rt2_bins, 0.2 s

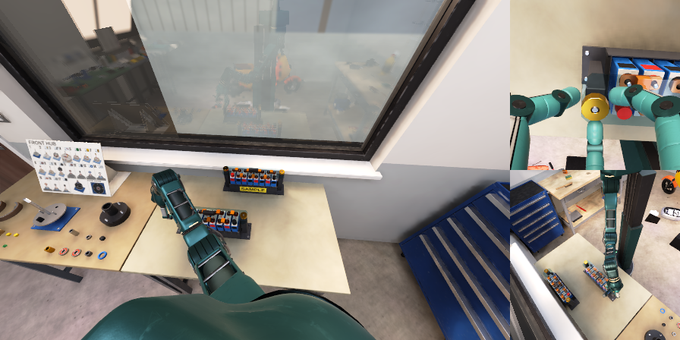R 222 551 1005, 0 0 -100, 5 -100 0, 36, tips 0 -26 152, 22 13 152, -24 14 152. Base. Head 34 46. Camera 97 46 1651, 57 39 -72, 56 -83 0

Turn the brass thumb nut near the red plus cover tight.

0 128 127 128 128 128 174 191 128 128 128 128 128 128 128 128 128 128 128 128 128 128
